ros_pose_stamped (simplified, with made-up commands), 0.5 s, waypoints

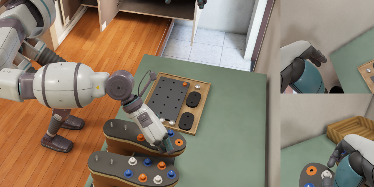R 822 -646 176, 34 23 -91, 57 -82 0, 14, tips 25 33 133, 26 81 135, 9 55 85. L 760 -24 346, 0 0 -100, -100 0 0, 119, tips 22 14 152, 30 -130 154, 6 -130 154. Base. Camera 921 -1332 1052, -19 70 -69, 97 26 0
right_pose: {position: {x: 0.8220, y: -0.6461, z: 0.1761}, orientation: {x: -0.933, y: -0.292, z: -0.203, w: 0.062}}
right_gripper: {position: 0.0144}
right_thumb: {thumb_x: 0.0245, thumb_y: 0.0332, thumb_z: 0.1333}
right_index: {index_x: 0.0262, index_y: 0.0812, index_z: 0.1350}
right_middle: {middle_x: 0.0090, middle_y: 0.0549, middle_z: 0.0850}
left_pose: {position: {x: 0.7604, y: -0.0245, z: 0.3460}, orientation: {x: 0.707, y: -0.707, z: -0.001, w: 0.000}}
left_gripper: {position: 0.1190}
left_thumb: {thumb_x: 0.0215, thumb_y: 0.0136, thumb_z: 0.1519}
left_index: {index_x: 0.0299, index_y: -0.1296, index_z: 0.1536}
left_middle: {middle_x: 0.0058, middle_y: -0.1302, middle_z: 0.1545}
base: {forward: 0.0000, left: 0.0000, turn_left: 0.000}

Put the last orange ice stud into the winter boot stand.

right_pose: {position: {x: 0.8177, y: -0.5540, z: 0.2061}, orientation: {x: -0.952, y: -0.272, z: -0.132, w: 0.042}}
right_gripper: {position: 0.0095}
right_thumb: {thumb_x: 0.0245, thumb_y: 0.0372, thumb_z: 0.1333}
right_index: {index_x: 0.0261, index_y: 0.0795, index_z: 0.1347}
right_middle: {middle_x: 0.0080, middle_y: 0.0548, middle_z: 0.0926}
left_pose: {position: {x: 0.7601, y: -0.0242, z: 0.3460}, orientation: {x: 0.707, y: -0.707, z: -0.001, w: 0.000}}
base: {forward: -0.0006, left: 0.0006, turn_left: 0.000}
